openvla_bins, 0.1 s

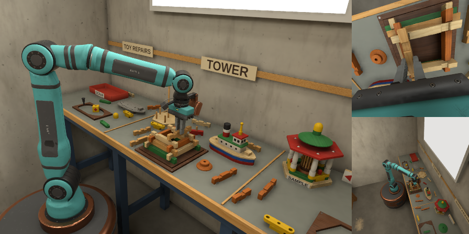R 17 60 1150, -4 92 39, -72 -30 63, 15. Base. Camera 636, 4 -92 -40

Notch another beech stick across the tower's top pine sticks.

128 130 129 128 128 128 0 128 128 128
